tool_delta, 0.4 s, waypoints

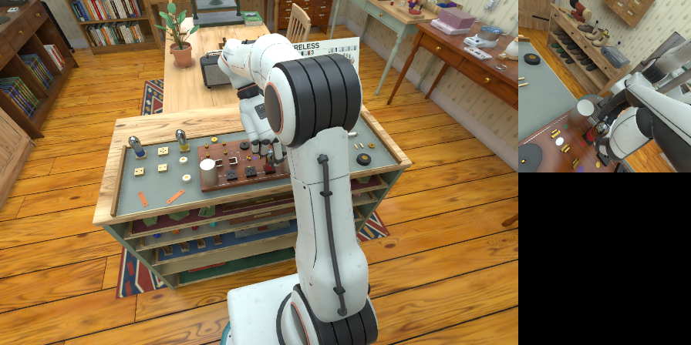R 35 560 536, 1 100 1, 53 0 -85, 36, tips 20 38 176, 35 96 178, 8 95 178, -14 61 79, -32 60 72. Base. Camera 673, 0 77 63, 100 0 0

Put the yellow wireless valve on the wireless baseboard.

R500500489500500500501t500500500i499499500m501501500r500497510l502497508 B500500500
